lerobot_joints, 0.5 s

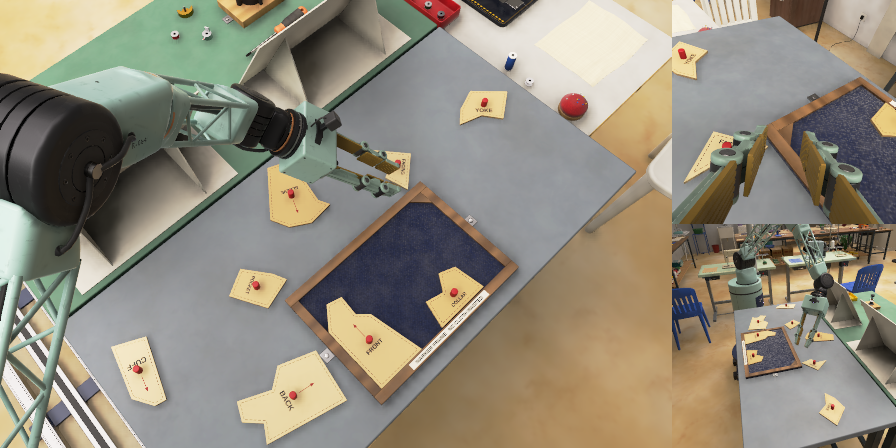R joints 26 52 92 103 -46 -50, 773 -628 99, -6 -75 -65, -100 7 2, 42. Torso joints 143. Base. Camera 208 -509 1121, 42 -1 -91, -8 -100 -3
{"j1.pos": 26.0, "j2.pos": 52.0, "j3.pos": 92.3, "j4.pos": 102.8, "j5.pos": -46.4, "j6.pos": -50.0, "grip.pos": 24, "t1.pos": 143.3, "forward.pos": 0.0, "left.pos": 0.0, "turn_left.pos": 0.0}

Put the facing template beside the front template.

{"j1.pos": 24.7, "j2.pos": 58.6, "j3.pos": 78.4, "j4.pos": 109.1, "j5.pos": -50.2, "j6.pos": -57.0, "grip.pos": 24, "t1.pos": 143.3, "forward.pos": 0.0, "left.pos": 0.0, "turn_left.pos": 0.0}
